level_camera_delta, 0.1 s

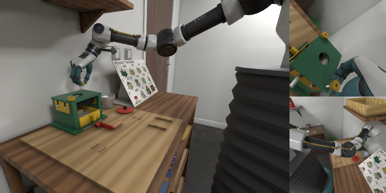R -291 129 630, -22 97 11, -45 0 -89, 19, tips 15 30 124, 24 63 126, 6 63 125, -10 43 56, -22 42 51. Base. Camera 303, 1 29 96, 100 -2 0

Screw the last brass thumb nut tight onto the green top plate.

R499502499500500499485t502514496i499492497m500493497r500500500l501499500 B500500500
